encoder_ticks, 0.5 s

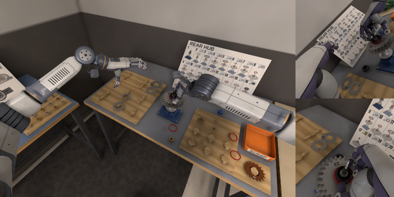R joints 71 29 -80 96 44 -59 84, 621 3 127, 2 43 -90, 100 -3 0, 22, tips 16 21 107, 17 72 107, 6 45 63, -10 43 56, -22 42 51. L joints 53 52 -43 89 103 -54 -41, 625 211 198, 22 -35 -91, -48 78 -41, 96, tips 15 36 107, 22 -130 107, 4 -130 108, -13 -131 105, -31 -125 84. Torso joints 709. Base. Head 13 45. Camera 129 18 597, 68 16 -71, 23 -97 0
2856,2379,1142,3142,2549,1382,2999,22,16,21,107,17,72,107,6,45,63,-10,43,56,-22,42,51,2649,2638,1555,3061,3223,1437,1582,96,15,36,107,22,-130,107,4,-130,108,-13,-131,105,-31,-125,84,709,0,0,2048,2197,2564

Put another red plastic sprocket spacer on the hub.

2857,2379,1143,3143,2550,1380,3000,30,15,15,108,16,78,108,6,44,66,-10,42,58,-22,41,52,2649,2638,1555,3062,3223,1437,1582,96,14,36,106,22,-130,107,4,-130,108,-12,-131,104,-31,-125,83,709,0,0,2048,2197,2564
